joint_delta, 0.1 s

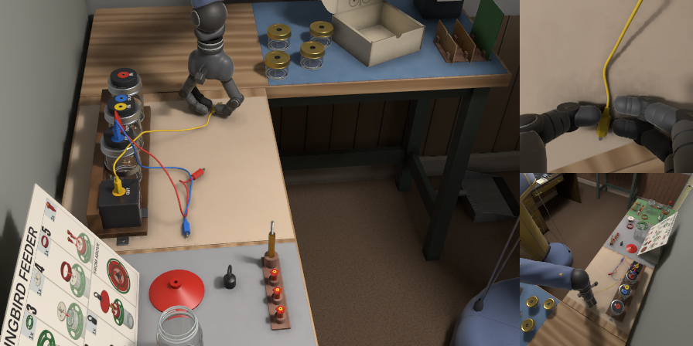R joints 63 59 -77 70 -75 -9 145, 775 -650 8, 1 0 -100, 69 -73 0, 13, tips 0 -18 156, 15 17 158, -15 18 159. Torso joints 838. Camera 1262 559 953, -34 -67 -66, -89 45 1

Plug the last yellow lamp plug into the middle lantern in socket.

R496500500499504499499505t500497502i500502502m500502501
